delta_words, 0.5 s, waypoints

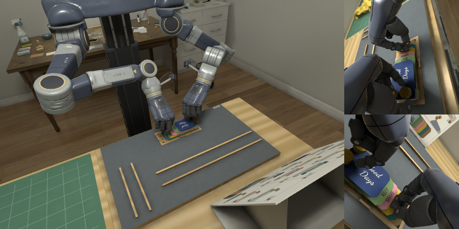R -58 526 578, -9 99 -5, 56 1 -83, 0, tips 15 41 124, 23 48 125, 6 49 125, -10 43 58, -21 41 52. L 46 507 639, 1 100 0, 67 -1 74, 16, tips 15 -25 124, 15 -69 125, 6 -44 74, -10 -40 66, -22 -39 60. Base. Camera 571, -4 61 79, 100 6 0

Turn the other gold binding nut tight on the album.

R left 2 down 7 tipaway 0t501506498i500499500m500498499r500500500l500500500 L left 2 near 2 close 7t500499500i501510500m500500500r500500499l500500500 B500500500
